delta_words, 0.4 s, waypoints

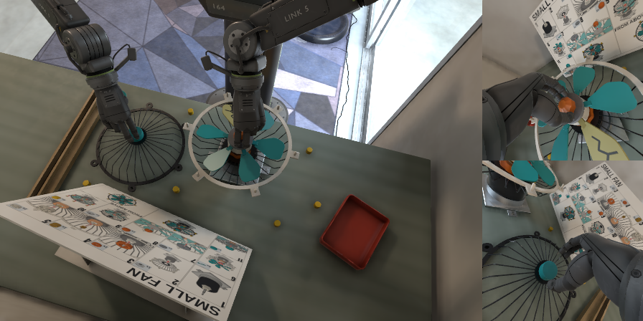R -250 631 387, 0 100 0, 37 0 -93, 55, tips 12 5 104, 20 73 106, 5 73 105, -8 34 56, -18 33 50. L 20 571 334, 0 100 0, -8 0 100, 29, tips 12 -19 104, 21 -61 105, 5 -60 105, -8 -34 48, -18 -34 44. Base. Camera 732, 3 90 42, 100 -4 0

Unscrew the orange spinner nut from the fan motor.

R right 1 tipaway 0 open 1t500500500i501500500m500501500l501500500 L right 2 cw 62 open 3t499501500i500498500m500498500r500500501l501500500 B500500500
